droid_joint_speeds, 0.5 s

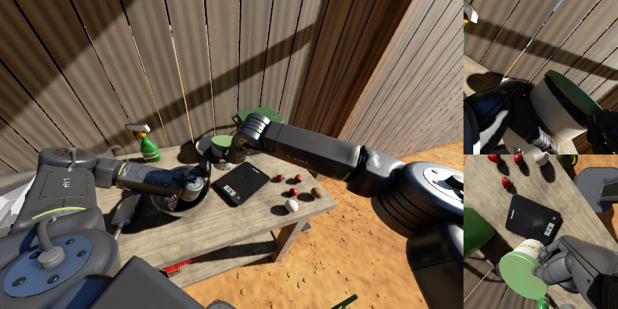R joints 93 -5 -88 83 -109 62 44, 513 239 244, 61 73 -29, -23 -19 -95, 4, tips 15 34 104, 18 51 106, 0 50 106, -10 47 100, -23 44 92. L joints 70 74 -106 125 -32 -65 -160, 539 294 175, 86 -49 -12, -49 -87 0, 81, tips 7 9 103, 20 -89 103, 5 -88 106, -9 -88 102, -24 -86 87. Torso joints 784. Camera 129 42 583, 67 35 -65, 46 -89 0

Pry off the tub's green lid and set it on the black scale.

[0.04, 0.01, -0.03, 0.01, 0.04, -0.02, 0.01, 1.00, -0.002, 0.000, 0.002, 0.000, -0.002, -0.001, 0.000, -0.002, 0.000, 0.000, 0.000, 0.000, 0.000, 0.000, 0.000, 0.00, 0.00, 0.00, 0.00, 0.01, -0.01, -0.01, 0.13, 0.006, 0.001, 0.001, -0.001, -0.002, 0.001, -0.002, 0.001, 0.000, -0.002, 0.002, 0.001, 0.000, 0.000, 0.000, -0.002]
